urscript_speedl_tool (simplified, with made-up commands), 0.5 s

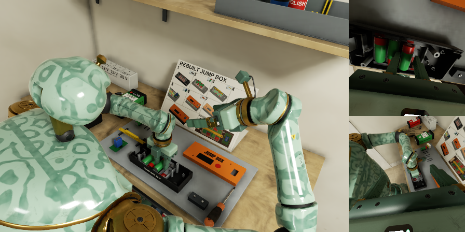R 107 419 551, -64 53 55, 69 9 72, 110. L -12 753 663, 0 100 0, 79 0 -61, 34. Base. Camera 804, 3 61 79, 100 -5 0

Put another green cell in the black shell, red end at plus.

right: speedl(in_tool([0.000, 0.000, 0.000, 0.00, 0.00, 0.00]), a=5)
right: rq_move(0)
left: speedl(in_tool([0.000, -0.001, -0.035, 0.00, 0.00, 0.00]), a=5)
left: rq_move(183)
set_base([0.000, 0.000, 0.000])
